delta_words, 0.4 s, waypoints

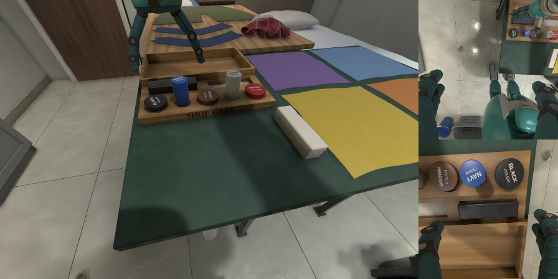R -94 148 380, 0 100 0, -98 0 -21, 126, tips 0 -75 145, 12 74 146, -12 74 147. L -239 -214 168, 0 100 0, 98 0 21, 126, tips 0 75 145, 12 -74 147, -12 -74 147. Base. Head -12 48. Camera 1041, 0 74 67, 100 0 0

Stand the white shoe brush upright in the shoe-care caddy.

R right 26 up 32 near 14 ccw 9t500501500i500500500m500500500 L up 1
